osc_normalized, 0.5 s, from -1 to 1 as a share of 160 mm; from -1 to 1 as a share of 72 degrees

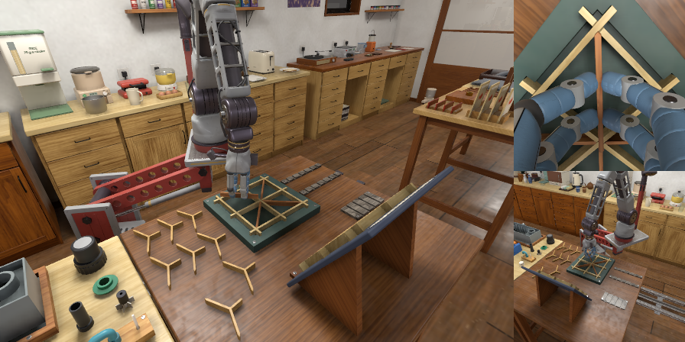R 378 -388 859, -5 1 -100, 22 97 0, 0, tips 19 -7 146, 18 8 147, -18 8 146, -18 -7 146. Base. Camera 356 -1079 1335, 10 86 -50, 99 -13 -2

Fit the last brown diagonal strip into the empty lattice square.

[-0.002, -0.002, -0.035, -0.016, 0.006, -0.007, 1.00, 0.000, 0.000, 0.000, 0.000, 0.000, 0.000, 0.000, 0.000, 0.000, 0.000, 0.000, 0.000, 0.000, 0.000, 0.000]
